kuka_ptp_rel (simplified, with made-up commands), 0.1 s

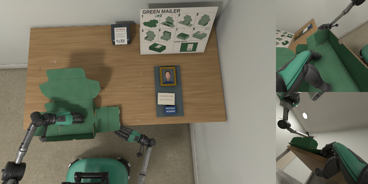R joints 16 24 6 65 140 -90 -117, 485 -237 767, 47 86 -21, -4 26 97, 52, tips 15 13 124, 21 81 125, 4 81 126, -13 81 122, -27 83 109. L joints 56 20 -35 85 71 -88 -44, 540 41 816, -6 -4 -100, -12 99 -3, 96, tips 15 8 122, 21 -104 125, 4 -106 125, -13 -107 122, -28 -104 102. Torso joints 177. Base. Camera 526 -355 1928, 18 0 -98, 0 -100 0

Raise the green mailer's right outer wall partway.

R: PTP_REL {A1 -0.08, A2 1.61, A3 -0.38, A4 3.20, A5 -0.39, A6 1.62, A7 3.07}
R: GRIP(52.1)
L: PTP_REL {A1 -0.06, A2 0.03, A3 0.00, A4 0.09, A5 -0.02, A6 0.02, A7 0.03}
